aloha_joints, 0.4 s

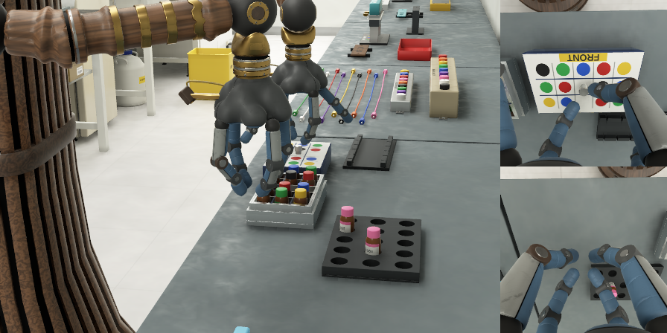R joints 94 46 -107 114 43 -95 -16, 487 -410 175, 0 0 -100, 76 65 0, 28, tips 0 -24 179, 24 0 179, 0 24 179, -24 0 179. L joints 48 65 -126 105 53 -66 24, 511 170 92, 0 0 -100, -65 76 0, 27, tips 0 23 179, 146 0 158, 0 -23 179, -146 0 158. Torso joints 666. Camera 676 -1697 625, -14 94 -31, 99 14 -2
[0.840, 1.138, -2.198, 1.841, 0.926, -1.157, 0.420, 0.14, 0.000, 0.023, 0.179, 0.146, 0.000, 0.158, 0.000, -0.023, 0.179, -0.146, 0.000, 0.158, 1.648, 0.797, -1.874, 1.988, 0.755, -1.660, -0.285, 0.14, 0.000, -0.024, 0.179, 0.024, 0.000, 0.179, 0.000, 0.024, 0.179, -0.024, 0.000, 0.179, 0.666]

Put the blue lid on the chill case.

[0.844, 1.138, -2.201, 1.842, 0.924, -1.155, 0.420, 0.14, 0.000, 0.023, 0.179, 0.146, 0.000, 0.158, 0.000, -0.023, 0.179, -0.146, 0.000, 0.158, 1.645, 0.796, -1.874, 1.989, 0.754, -1.662, -0.282, 0.15, 0.000, -0.024, 0.179, 0.024, 0.000, 0.179, 0.000, 0.024, 0.178, -0.024, 0.000, 0.178, 0.666]
